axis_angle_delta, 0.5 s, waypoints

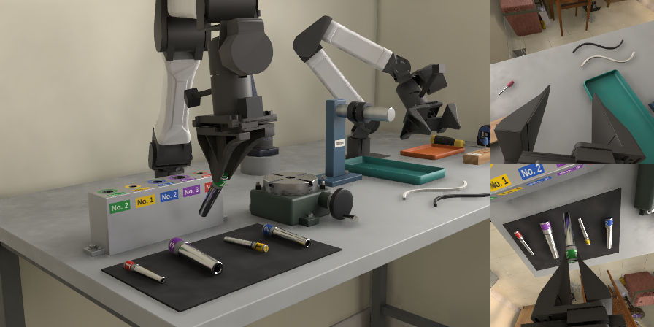R 416 -423 126, 8 2 -100, -1 100 2, 17. L 298 331 108, 73 -28 -63, -44 -89 -12, 75. Camera 1121 -933 316, -77 61 -20, 62 78 -2

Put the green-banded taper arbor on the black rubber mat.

right position: 2.0 -1.0 -4.2; rotation: -0.16 0.90 0.41 5.6; gripper: 1.6
